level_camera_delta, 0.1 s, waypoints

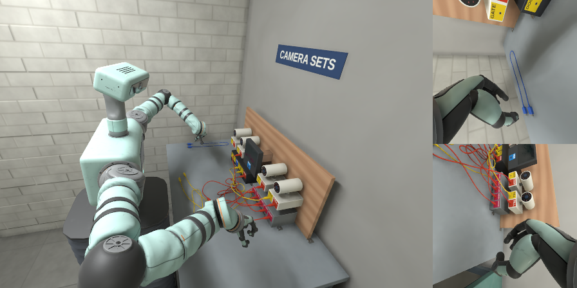R 142 586 420, 40 87 -28, 57 0 82, 11, tips 14 22 91, 15 56 92, 5 36 62. L -93 627 1191, -48 78 40, -64 -1 -77, 16, tips 13 -19 104, 13 -60 105, 5 -37 62. Base. Camera 779, 2 48 87, 100 -5 0

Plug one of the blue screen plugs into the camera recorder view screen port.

R500500499500499500499t501501500i500500500m500501499 L440570620504433508499t500500500i501500500m499500500 B500500500
